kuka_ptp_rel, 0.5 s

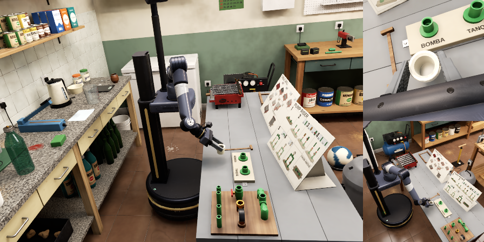R joints 76 71 67 69 52 53, 360 -521 88, 76 -1 -65, 0 -100 0, 50. Torso joints 586. Base. Camera 392 -1846 914, -16 88 -44, 99 12 -10

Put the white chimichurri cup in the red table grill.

PTP_REL {A1 -4.79, A2 -9.66, A3 18.91, A4 2.83, A5 0.33, A6 -12.32}
GRIP(40.3)
